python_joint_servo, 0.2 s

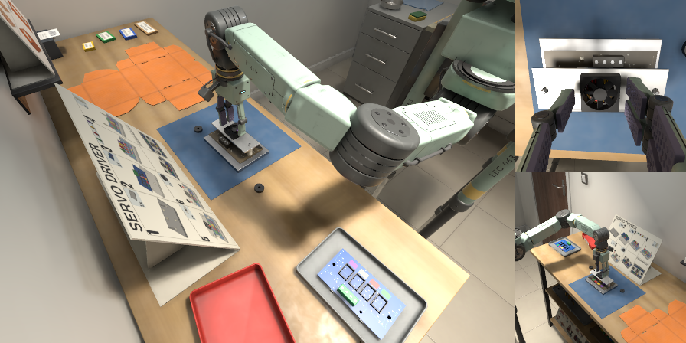R joints -4 105 82 94 75 96 -97, 594 -369 94, 1 0 -100, 8 -100 0, 54. Torso joints 618. Base. Camera 870 101 564, -38 -50 -78, -80 60 1
arm.servo_j([-0.067, 1.835, 1.439, 1.648, 1.301, 1.679, -1.689])
arm.gripper.move(0.054)
torso.move(0.618)
base.move(0.000, 0.000, 0.000)

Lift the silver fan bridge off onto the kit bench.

arm.servo_j([-0.070, 1.820, 1.456, 1.663, 1.317, 1.659, -1.695])
